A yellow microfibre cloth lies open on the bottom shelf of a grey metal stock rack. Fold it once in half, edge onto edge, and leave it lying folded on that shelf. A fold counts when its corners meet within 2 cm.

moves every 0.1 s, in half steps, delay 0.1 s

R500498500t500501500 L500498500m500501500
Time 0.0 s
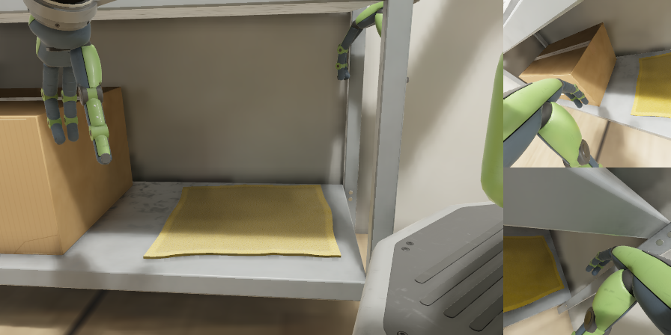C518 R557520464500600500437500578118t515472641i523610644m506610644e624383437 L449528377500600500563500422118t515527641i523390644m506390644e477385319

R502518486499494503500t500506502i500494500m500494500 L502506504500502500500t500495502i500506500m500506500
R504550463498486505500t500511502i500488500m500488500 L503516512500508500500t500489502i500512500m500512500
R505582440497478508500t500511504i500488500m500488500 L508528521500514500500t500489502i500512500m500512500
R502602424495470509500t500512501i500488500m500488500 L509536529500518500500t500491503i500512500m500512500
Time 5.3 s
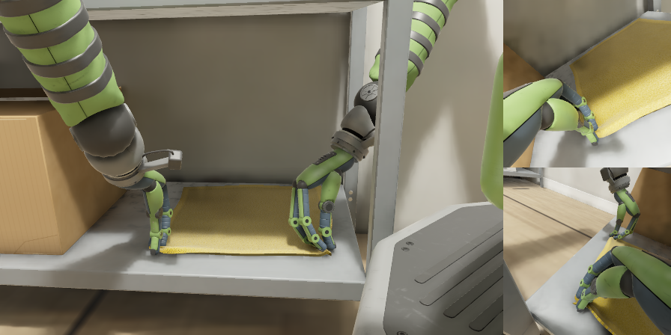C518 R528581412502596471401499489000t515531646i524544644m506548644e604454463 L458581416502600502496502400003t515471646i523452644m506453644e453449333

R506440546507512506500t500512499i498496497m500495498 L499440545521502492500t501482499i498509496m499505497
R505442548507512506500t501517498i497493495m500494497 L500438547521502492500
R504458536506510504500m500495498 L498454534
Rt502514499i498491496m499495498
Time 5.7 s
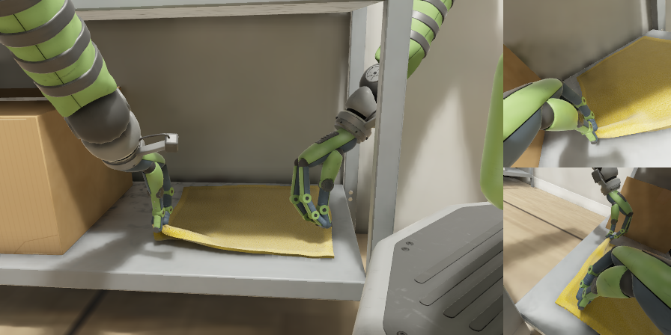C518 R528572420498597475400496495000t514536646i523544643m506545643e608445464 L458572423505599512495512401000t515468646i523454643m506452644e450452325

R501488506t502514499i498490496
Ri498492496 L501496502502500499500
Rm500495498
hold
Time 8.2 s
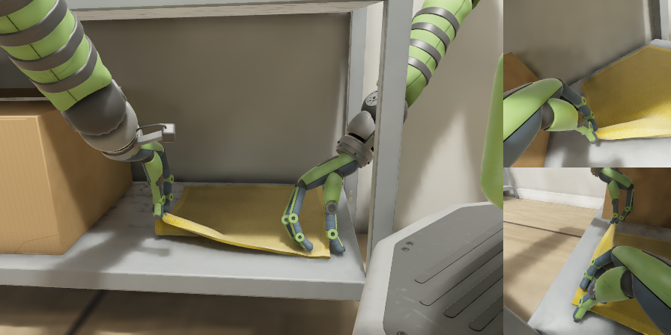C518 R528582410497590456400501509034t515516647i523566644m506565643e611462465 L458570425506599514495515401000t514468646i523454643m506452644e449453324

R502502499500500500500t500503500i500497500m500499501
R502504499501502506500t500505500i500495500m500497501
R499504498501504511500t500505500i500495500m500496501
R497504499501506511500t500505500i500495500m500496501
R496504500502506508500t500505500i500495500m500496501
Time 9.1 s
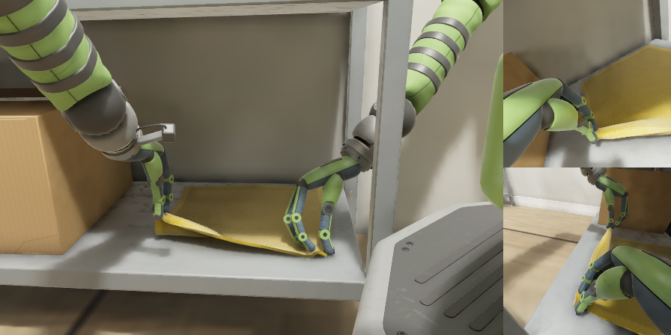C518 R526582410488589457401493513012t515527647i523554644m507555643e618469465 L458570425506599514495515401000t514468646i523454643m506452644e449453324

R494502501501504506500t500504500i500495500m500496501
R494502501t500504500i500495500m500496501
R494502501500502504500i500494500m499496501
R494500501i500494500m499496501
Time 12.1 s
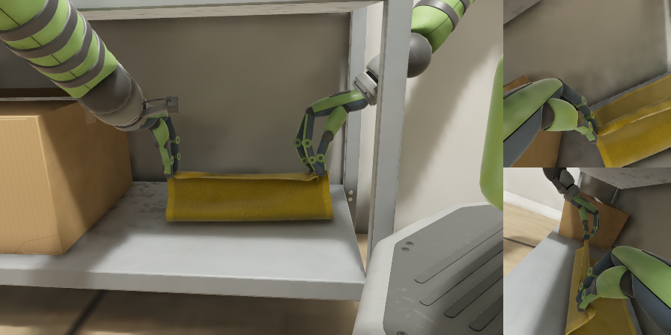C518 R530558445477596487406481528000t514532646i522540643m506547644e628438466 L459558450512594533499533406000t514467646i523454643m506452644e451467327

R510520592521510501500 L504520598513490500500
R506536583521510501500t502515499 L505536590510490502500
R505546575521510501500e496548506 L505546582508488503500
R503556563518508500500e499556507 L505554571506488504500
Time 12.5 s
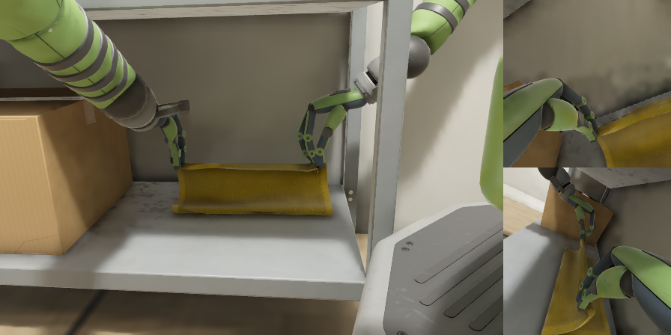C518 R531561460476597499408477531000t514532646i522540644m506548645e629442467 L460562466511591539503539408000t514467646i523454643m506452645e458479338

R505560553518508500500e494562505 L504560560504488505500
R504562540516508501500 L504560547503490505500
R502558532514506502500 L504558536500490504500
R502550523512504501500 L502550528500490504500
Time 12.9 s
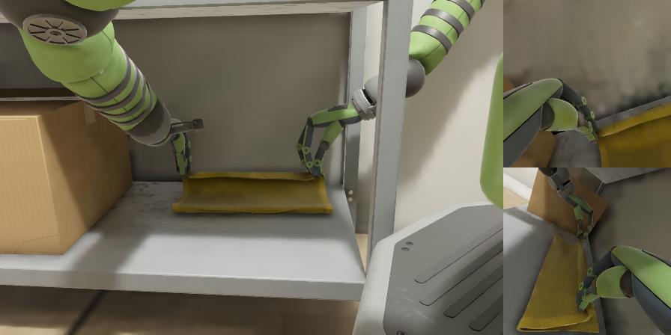C518 R532571469475596509409474533000t514532646i522540644m506548645e628451468 L460571476507591542508541409000t514467646i523454643m506452645e466488346

R501542515509504500500 L501540522498492505500
R502528508 L499526512
R502514504504502500500 L500512504499496503500
R501504502
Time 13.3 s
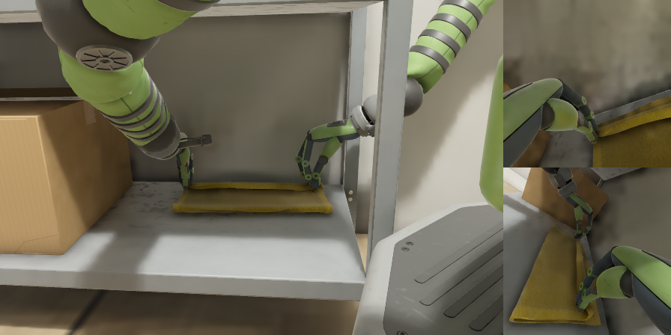C518 R532578472475596514410472533000t514532646i522540644m506548645e627456468 L460578479504591541511540409000t514467646i523454643m506451645e470491350

L500500500
hold
hold
R501494502i498493496 L501494502i498507497m500506497
R502490504t502507500i500501498m500499497 L500490504t501493500i499500499m500500498
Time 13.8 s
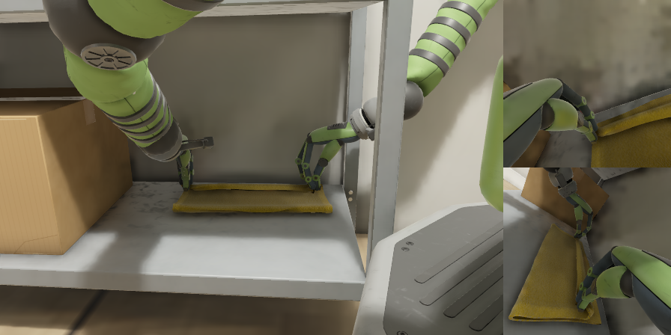C518 R532578472475596515410471533000t514532646i522540644m506548645e627457468 L460578479503591541512540409000t514467646i523454643m506451645e471491351

R502486504t501492501i501517501m501512499 L499484503t501508501i500487500m501489499
R503480501t501482500i501522501m500513498 L498480496t501519500i500481500m500482499
R504474500t501480500i501520501m500516500 L498474490t500521500i500480501m500484500
R508466498502502499500i500515500m500512501 L499466483t500513499i500488501m500490500
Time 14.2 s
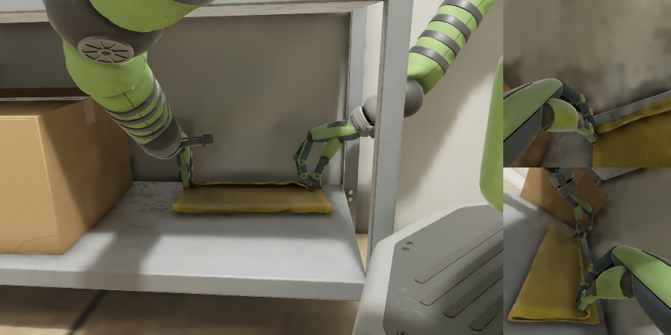C518 R532576473475596515410472533022t515521647i524558644m506559643e627454468 L460576479503591541512540409025t515479647i523439643m506438644e469488351

R518462496504504498500t500495500m500507501 L495458471502500499500i500496500
R530458493505506496500m500503500 L491452458503500501500
R544458490506510495500 L486450438504498500500
R558460486508512494500 L483448422506498499500
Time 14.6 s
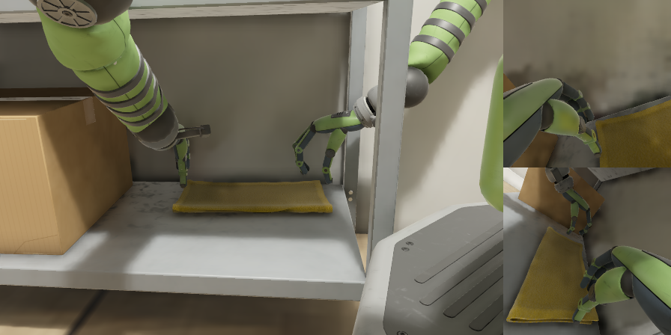C518 R535570472477596517410472535041t515513647i523569644m506568644e628447467 L459570475502591542511541410040t515486646i523432644m506432644e463478347

R573466481509516491500 L478448402507498501500
R585470478513520490500e514452496 L475448390509498500500
R594476475514522487500e514462496 L473450378510496502500
R599482475513524485500e514472496 L471456372510496502500
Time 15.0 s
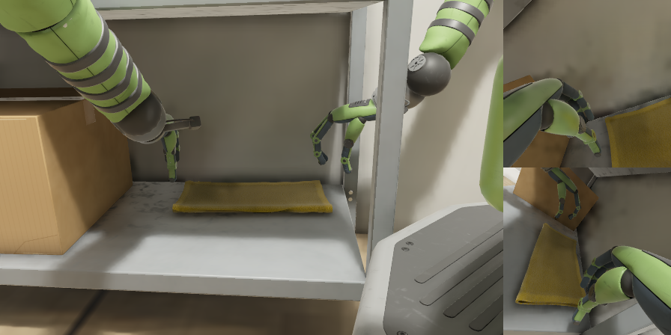C518 R547565470483595524413474541041t515513647i523569644m506569644e630439467 L455562460501589546513545412039t515486646i523432643m506432644e453468331

R600490477513524485500 L472462376510496502500
R594494478513524485500 L474466384509496500500
R580498482511520486500 L480472401509498500500
R564498485508516489500 L483480422506498499500
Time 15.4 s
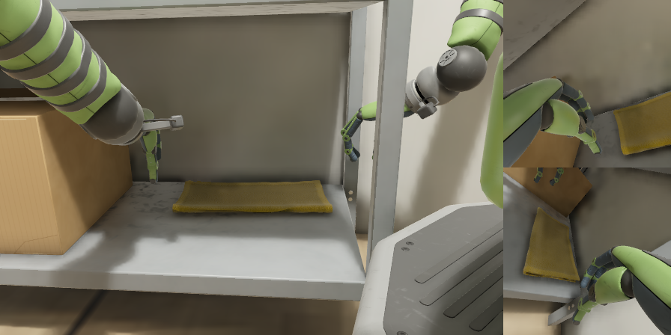C518 R563563467493594532417477551041t515513647i523569644m506569644e632436466 L451556440499586551514550415039t515486646i523432643m506432644e447464312

R540500490 L489488450
hold
R508500498501502497500
hold
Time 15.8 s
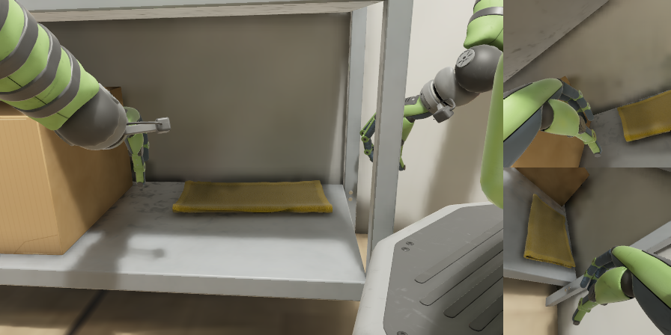C518 R570563465499594535419478554041t515513647i523569644m506569644e633436466 L449554432499585552515552416039t515486646i523432643m506432644e446464305

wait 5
L500496500
hold
hold
L505500515500496500500
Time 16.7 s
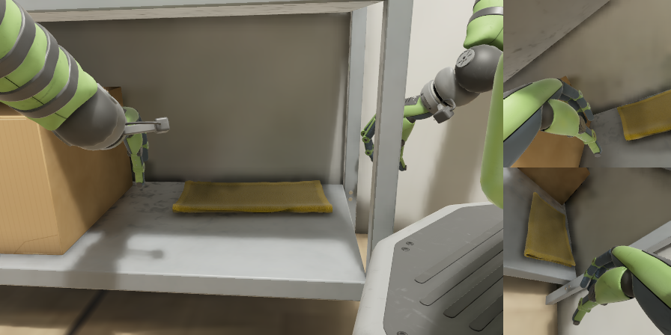C518 R570563466500594535419479555041t515513647i523569644m506569644e632436466 L449554432499585552515552416039t515486646i523432643m506432644e446464305

L511504532502492499500
L519510559502484499500
L525518581501478497500e521504601
L529524604502470495500e532514624
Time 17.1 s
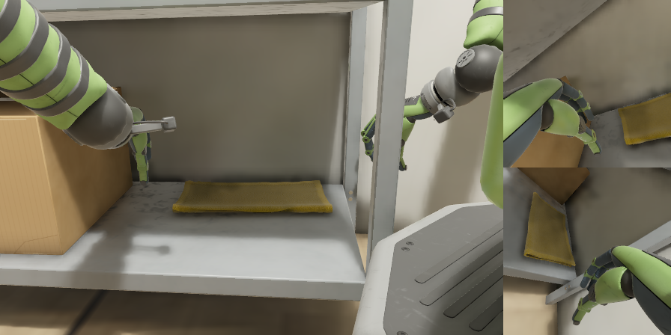C518 R570563466500594535419479555041t515513647i523569644m506569644e632436466 L450555438497585553520552417039t515486646i523432643m506432644e447463315

L532532613502464495500
L534540619504458494500
L535544616504454494500
L533548606504450494500
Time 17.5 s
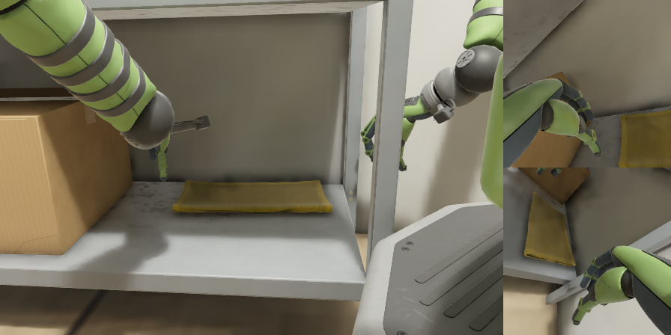C518 R570563466500594535419479555041t515513647i523569644m506569644e632436466 L455560456490584553537552424039t515486646i523432643m506432644e455469336

L530552592505450496500
L525552572505456496500
L519552555505462497500e574576571
R499498498 L513548536e557566546
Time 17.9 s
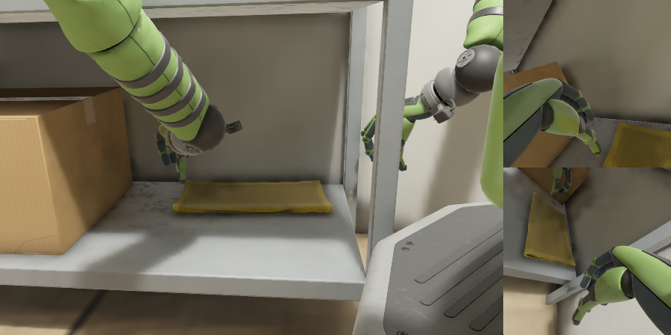C518 R570563466500594535419479555041t515513647i523569644m506569644e632436466 L459568471480584551557552437039t515486646i523432643m506432644e467479353

L508544523502486499500
L503534512
L503524505
hold
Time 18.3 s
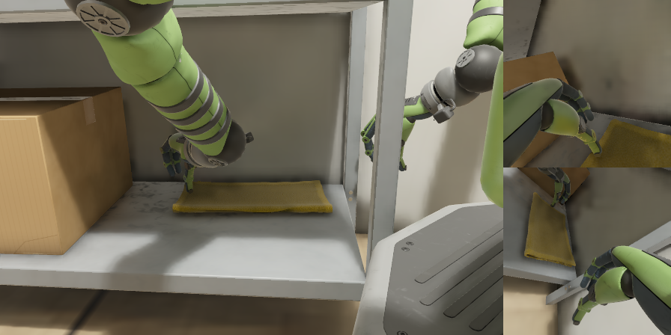C518 R570563465500594535419479555041t515513647i523569644m506569644e632436466 L460575474476583550563552442039t515486646i523432643m506432644e473486356

hold
hold
hold
L500498496
L498498492
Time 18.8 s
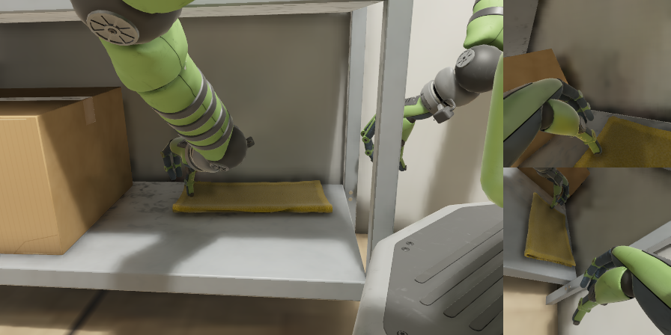C518 R570563465500594535419479555041t515513647i523569644m506569644e632436466 L460577475476583550563552443039t515486646i523432643m506432644e473486356

L498498486
L498498481
L498498481
L499498485t499501500
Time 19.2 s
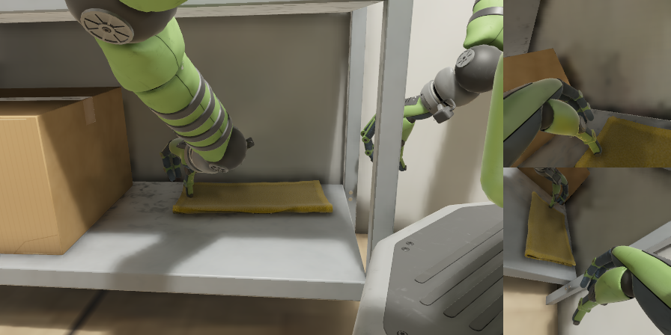C518 R570563465500594535419479555041t515513647i523569644m506569644e632436466 L459577472476583550563553443039t515486646i523432643m506432644e471486355

L500498491
hold
hold
hold
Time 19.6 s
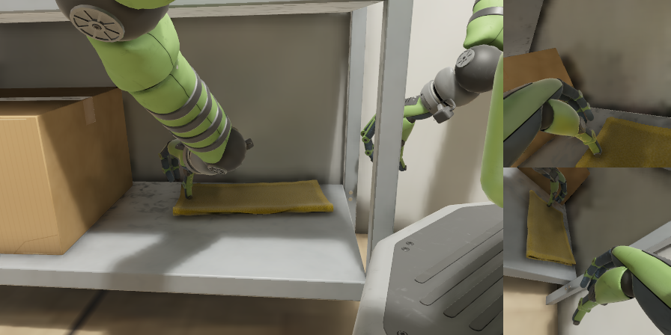C518 R570563465500594535419479555041t515513647i523569644m506569644e632436466 L459577471476583550563552443040t515487646i523432643m506432644e471485354

L496490502502506499500
L491480504505512497500
L483466506506520495500
L476454509509526491500
L469440515510532489500
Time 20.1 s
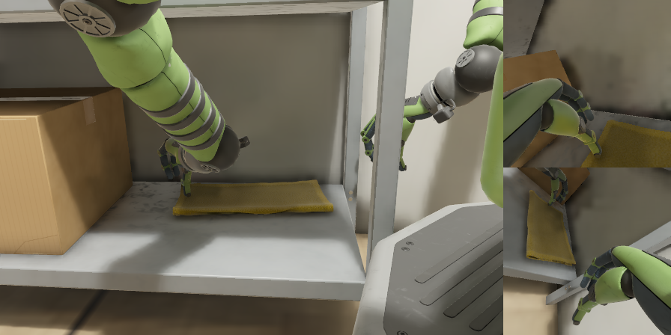C518 R570563465500594535419479555041t515513647i523569644m506569644e632436466 L458574472481582553560553440040t514487646i523432643m506432644e467483351

L466428518511536486500e461476454
L460414519510540484500e460484448
L459404521510544484500
L458406520510542484500
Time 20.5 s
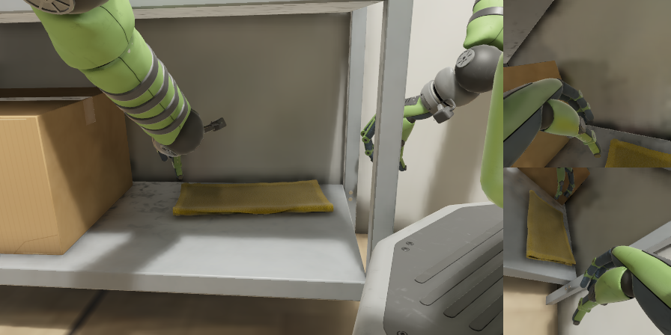C518 R570563465500594535419479555041t515513647i523569644m506569644e632436466 L454562476498580560551553432040t514487646i523432643m506432644e461479344

L462412518508536485500
L461416516507532486500
L461414516505530487500e519582480
R502498499 L458416513505528487500
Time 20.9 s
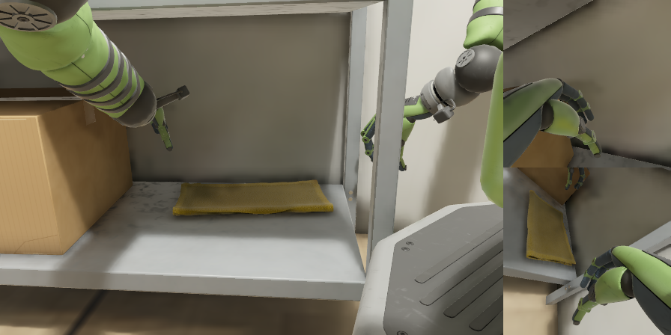C518 R570563465500594535419479555041t515513647i523569644m506569644e632436466 L450547480518577562540552424040t514487646i523432643m506432644e461487337

L463422511503526488500
L476438509504522489500
R500498500 L487458506
L495478503503508496500
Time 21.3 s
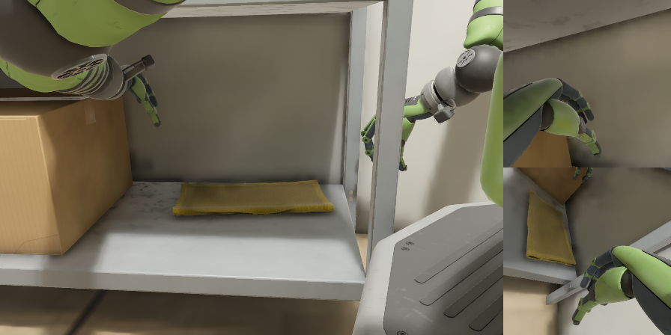C518 R570563465500594535419479555041t515513647i523569644m506569644e632436466 L444536482531574559532551420040t514487646i523432643m506432644e464492340

hold
hold
hold
hold
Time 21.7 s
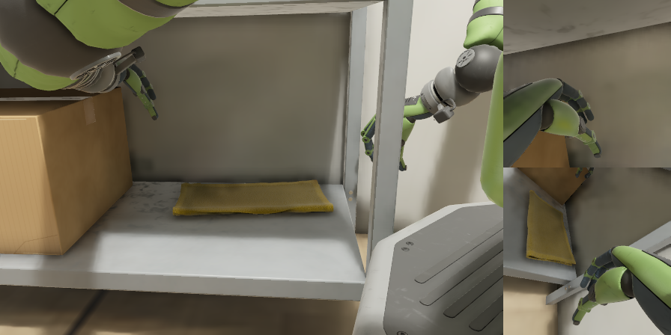C518 R570563465500594535419479555041t515513647i523569644m506569644e632436466 L444534482533574559531551420040t514487646i523432643m506432644e465492341

L515506495
L532516489497498499500
L553530481495496498500
L569542478494496496500
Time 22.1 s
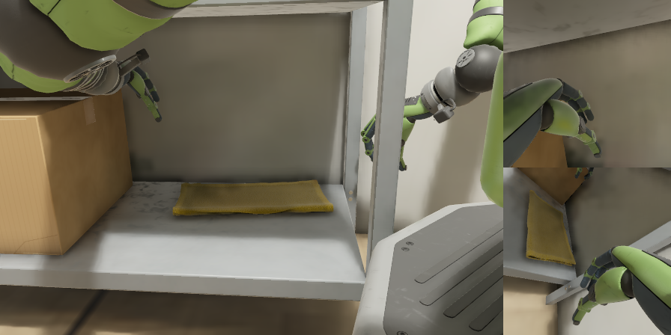C518 R570563465500594535419479555041t515513647i523569644m506569644e632436466 L448537481532574559532550419040t514487646i523432643m506432644e463492338

L586554471491496495500
L600564468491496495500
L606572463488494494500
L608578462488492493500
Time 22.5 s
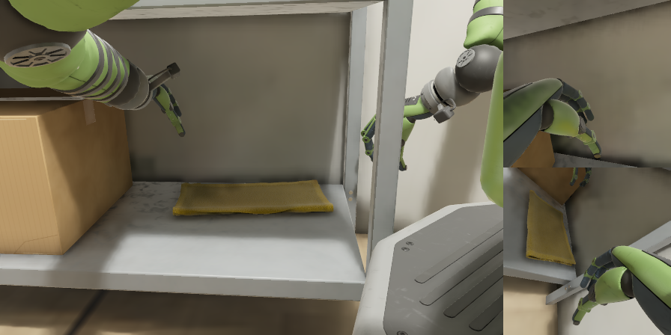C518 R570563465500594535419479555041t515513647i523569644m506569644e632436466 L463546476533576556535545418040t514487646i523432643m506432644e459486334

L606582463486492493500
L598582465486492493500
L588580467485492492500
L577576470485492492500
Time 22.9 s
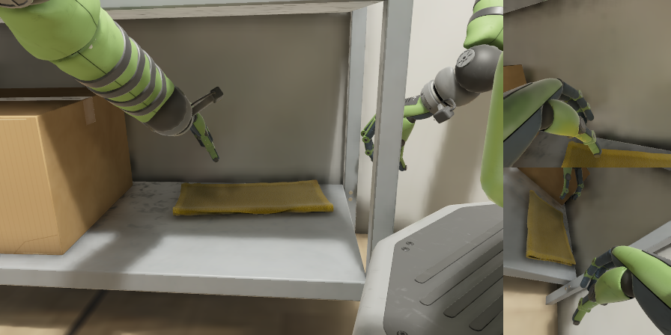C518 R570563465500594535419479555041t515513647i523569644m506569644e632436466 L479560471534578552541538417040t514487646i523432643m506432644e459477340

L567570477487492491500
L556564482488494493500
L542558487490494494500
L531550490491496495500
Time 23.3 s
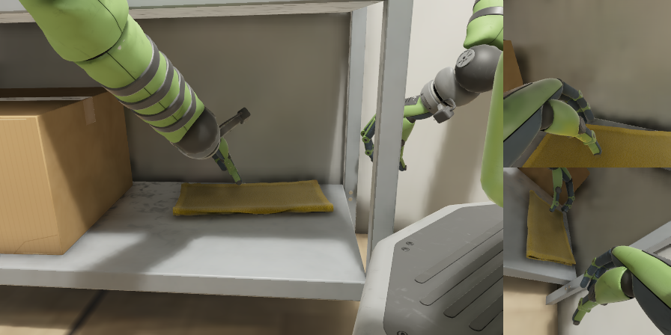C518 R570563465500594535419479555041t515513647i523569644m506569644e632436466 L489571467535580548546530416040t514487646i523432643m506432644e462477345

L521542492
L514534496
L508524498
L505518497
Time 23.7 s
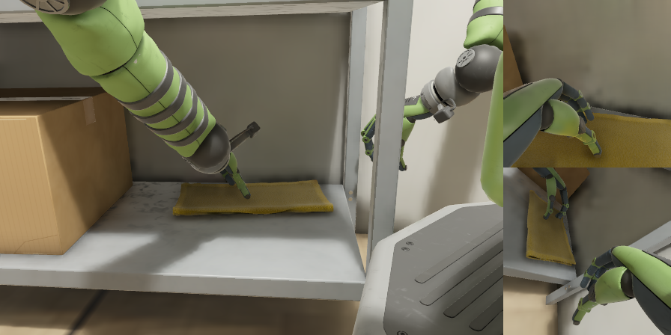C518 R570563465500594535419479555041t515513647i523569644m506569644e632436466 L492577466536581546547527416040t514487646i523432643m506432644e464481347

L501510493
L498504486
L498500472
L496498458t501500500
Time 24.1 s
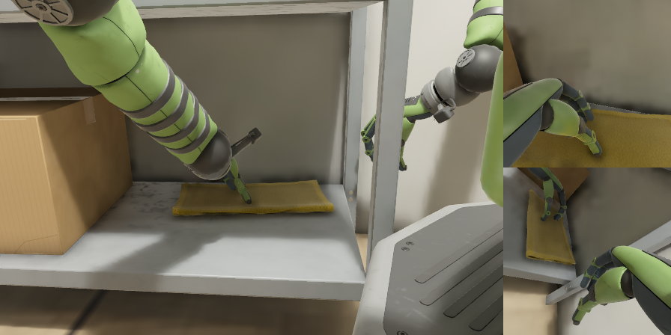C518 R570563465500594535419479555041t515513647i523569644m506569644e632436466 L492579464536581546547527416040t514487646i523432643m506432644e463482345

L494498441
L493498430
L494500426
L493500424
